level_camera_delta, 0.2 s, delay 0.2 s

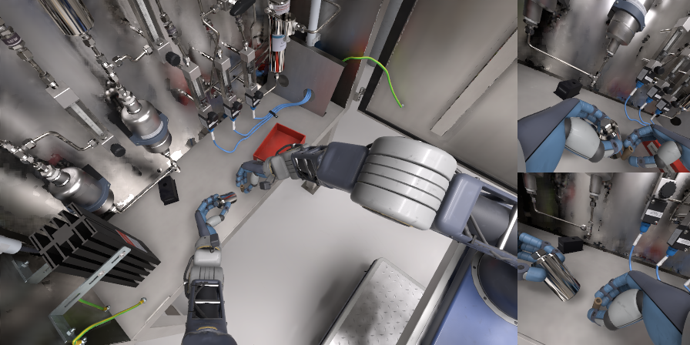R -78 714 340, -41 84 -35, -65 0 76, 15, tips 12 25 104, 18 53 106, 3 52 105, -10 54 102. L -133 672 274, 54 21 81, 84 -12 -53, 27, tips 12 -20 104, 17 -58 106, 3 -59 105, -10 -53 102. Camera 743, -4 88 47, 100 4 0

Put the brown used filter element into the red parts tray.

R500500501500500500491t501506499i500493499m500496500r500496500 L500500500500500500485t502480494i500513497m501508498r500500500
